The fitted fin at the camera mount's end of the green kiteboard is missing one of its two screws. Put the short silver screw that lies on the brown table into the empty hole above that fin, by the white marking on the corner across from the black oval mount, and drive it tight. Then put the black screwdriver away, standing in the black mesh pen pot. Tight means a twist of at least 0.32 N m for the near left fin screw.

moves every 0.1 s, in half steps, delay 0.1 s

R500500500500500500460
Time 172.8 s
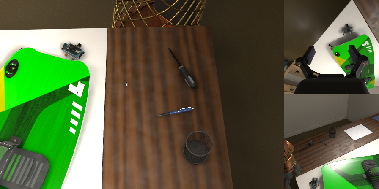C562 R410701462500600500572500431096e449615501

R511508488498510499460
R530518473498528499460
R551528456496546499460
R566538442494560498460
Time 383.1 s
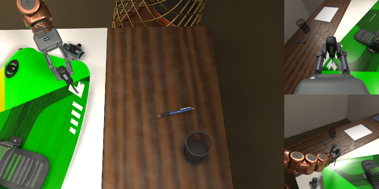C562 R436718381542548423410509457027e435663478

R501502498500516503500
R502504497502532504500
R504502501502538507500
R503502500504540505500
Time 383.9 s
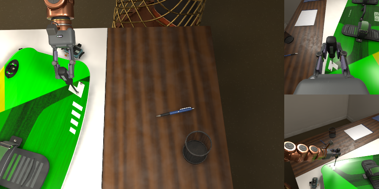C562 R437718381503550413400503499027e445656486

R500500500504542505500
R500502500502542504500
R502502501502542504500
R502502501502542504500
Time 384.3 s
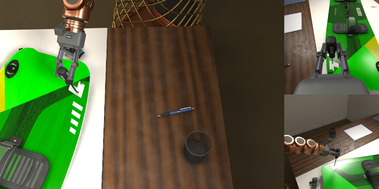C562 R437718381476551417404499527027e453657486

R500504500502542504500
R500504500502542504500
R498502499502542504500
R500500497502542504500
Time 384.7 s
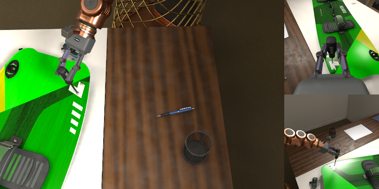C562 R437719381452551428415495553027e464660481

R501502498502542504500
R500502500501542506500
R500500500501542506500e589506432
R500500500501542506500
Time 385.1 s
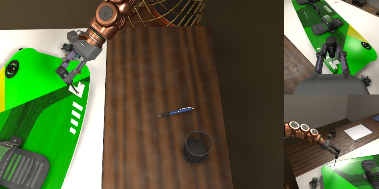C562 R437719381432550446434492575027e480660470

R499500502501542506500
R502500501501540506500
R506494499502526504500
R504488498500508503500
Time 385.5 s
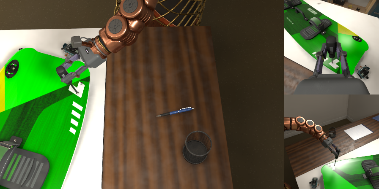C562 R437718381418547467458489590027e498665457

R500490500500486497500e468472523
R500492500499468494500e428456549
R497496500498460493500
R498496499498458493500
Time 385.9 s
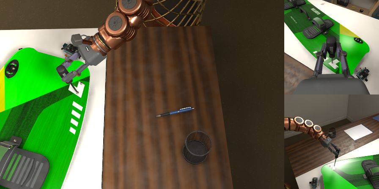C562 R437717381423548457447490584027e495662460

R496496502499458492500
R497500500499458492500
R497498500499458492500
R496498499498458493500
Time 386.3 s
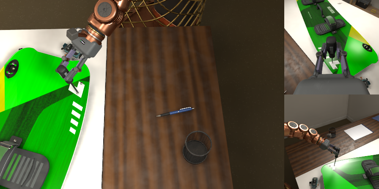C562 R438717381440550437425493566027e477657472

R497498500498458493500
R497498500498458493500
R494498501498458493500
R493498502498458493500
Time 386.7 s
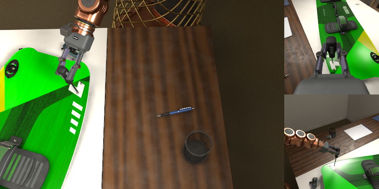C562 R437717381462551423409497542027e463656482

R496500502498458493500
R497500500498456493500
R497498500498456493500
R496498502498458493500
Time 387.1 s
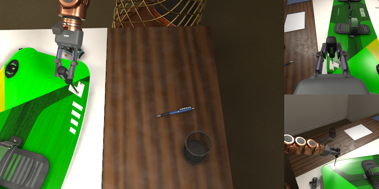C562 R437717381488552415401501514027e453653485

R496500502498458493500
R494500501498458493500
R494498501496458495500
R498502503495458494500
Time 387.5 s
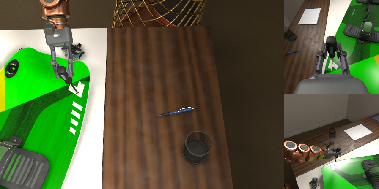C562 R437717381515551416401505485027e445653483

R496500502496458492500
R496504502498460493500
R499508502498474496500
R499508502
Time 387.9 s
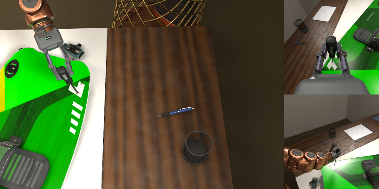C562 R436717381540549423409509459027e436660478

R500506503
hold
hold
hold
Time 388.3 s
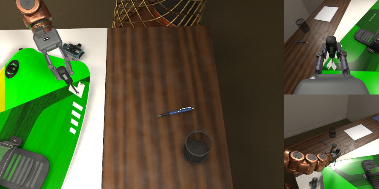C562 R436718381542548423410508457027e435662478

hold
R504502498
R505504496
hold
R500502500
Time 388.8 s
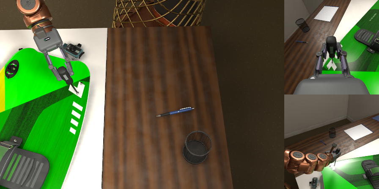C562 R437718381541548423410508457027e435662478

hold
hold
hold
R500502503499516502500
R500502503499532504500
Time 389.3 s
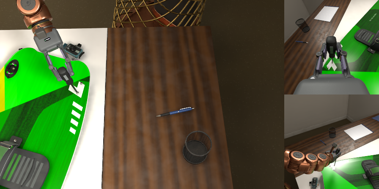C562 R437718381542548423410509457027e435662478

R503502502501538506500
R503502500504540505500
R500502500505540504500
R500502500505540504500
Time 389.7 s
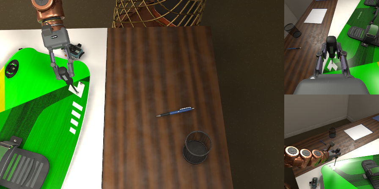C562 R437718381519548415402505481027e442657483

R500500500505540504500
R502502501504542505500
R502498501502542504500
R502504501502542504500
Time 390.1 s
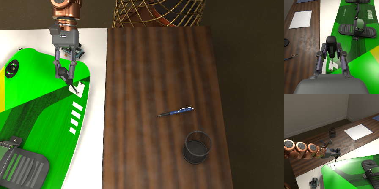C562 R437718381493550414400501509027e449656487

R502506501503542502500
R500506500505542504500
R500502500502542504500
R501500498501544506500
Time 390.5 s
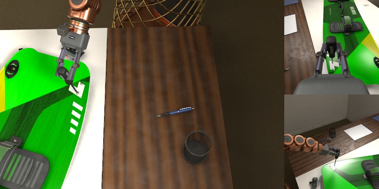C562 R437719381467551420407498537027e457662487

R501500498501544506500
R498502499501542506500
R498500499499542504500
R498500499501542506500
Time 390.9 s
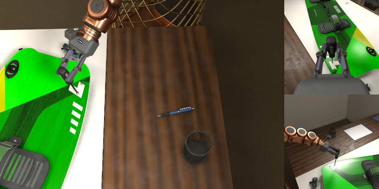C562 R437719381444550434422494562027e472663478

R498498499501544506500e590482417
R500500500501542506500
R499506502501544506500
R504500498502540507500
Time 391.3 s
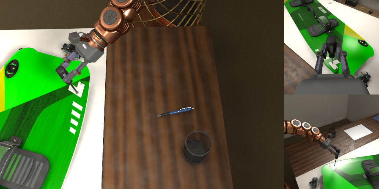C562 R437718381426549453443491581027e489662464

R504492498500526503500e556518459
R504488498500508500500
R499490502498486499500
R499490502498470496500
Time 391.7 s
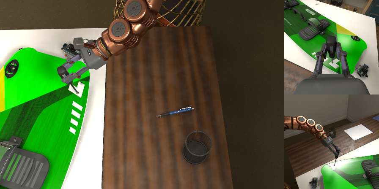C562 R437718381417547469459488590027e501666455

R497498500499460492500
R498498499499458492500
R497498500498458493500
R497500500499458492500
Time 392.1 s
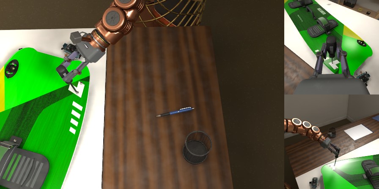C562 R437717381428548449438490578027e486659466

R496498502499458492500
R496498499498458493500
R500500500498456493500
R496496502498458493500
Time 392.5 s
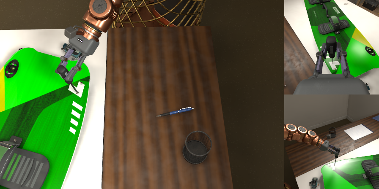C562 R437717381448550431418494557027e470656477

R493496502498458493500
R497500500498458493500
R497500500498458493500
R496500502498456493500
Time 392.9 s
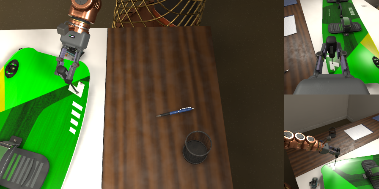C562 R437717381472551419405498532027e457655485

R496500502498456493500
R496498502498458493500
R497498500498458493500
R497498500496456495500
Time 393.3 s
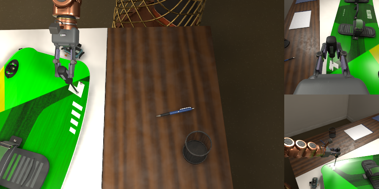C562 R437717381498551414400503503027e448654486

R496498502496458495500
R496500502496458495500
R496502502496458492500
R496504502496462495500
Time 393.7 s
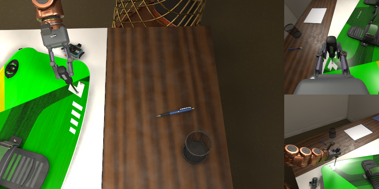C562 R437717381526550417404506474027e440657482

R499510502498474496500
R502508501
R500506500
hold
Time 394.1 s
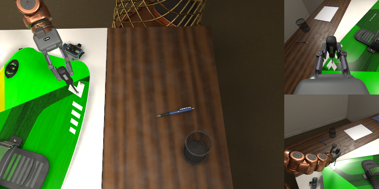C562 R436718381542548423410509457027e435663478

R500502500
hold
hold
R501502498500516503500
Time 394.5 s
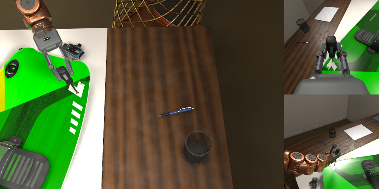C562 R436718381542548423410509457027e435663478

R503504500502532504500
R504502501501540506500
R502502501504540505500
R502500501504540505500
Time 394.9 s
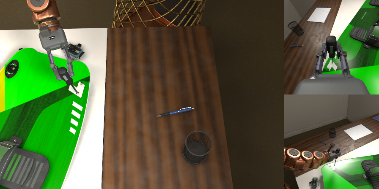C562 R436719381526548416404506474027e439659483

R502500501505540504500
R502500501505540504500
R502502501505540504500
R502500501504542505500
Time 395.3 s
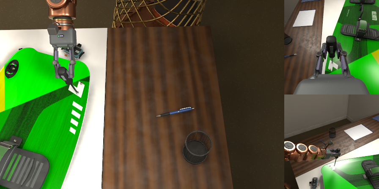C562 R437719381500550413400502502027e447656487

R502504501503542502500
R502504501503542502500
R502504501502542504500
R503504500502542504500
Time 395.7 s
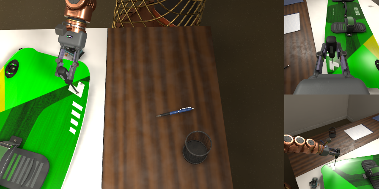C562 R437718381473551418405499530027e455658486

R500502500502542504500
R498500499502542504500
R500502500502542504500
R501502498502542504500
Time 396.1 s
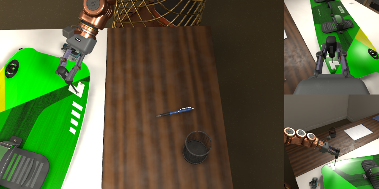C562 R437718382449551430417495556027e467660479

R501502498501542506500
R500500500501542506500
R500502500501542506500e591510426
R500500500501542506500
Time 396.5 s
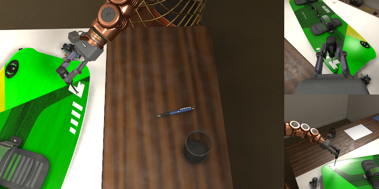C562 R437719381430549448437491577027e485662468

R501500498502538507500
R506494499502526504500e557520458
R504490498500508500500
R497490500498486499500
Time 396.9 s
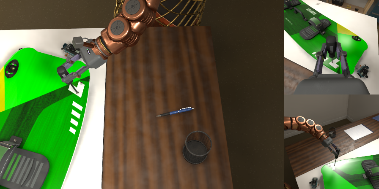C562 R437718381418547468459488590027e500665455

R497490500498470496500
R499498502499460492500
R499498502499458492500
R496498502499458492500
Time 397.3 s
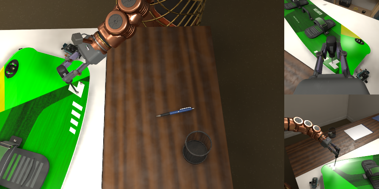C562 R438717381425548455444490582027e490660463

R497498498499458492500
R496498499499458492500
R496500502498458493500
R499500502498458493500
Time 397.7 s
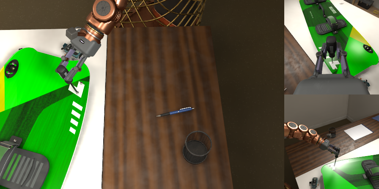C562 R437717381443550435423493563027e474655474

R497496500498458493500
R497498500498458493500
R496500502498456493500
R497500500498456493500
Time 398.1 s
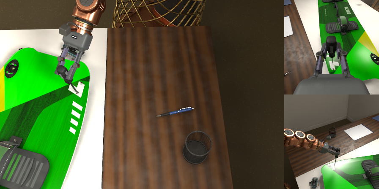C562 R437717381465551421408497539027e460655483

R496498502498458493500
R497498500498458493500
R496498502498458493500
R496500502498456493500
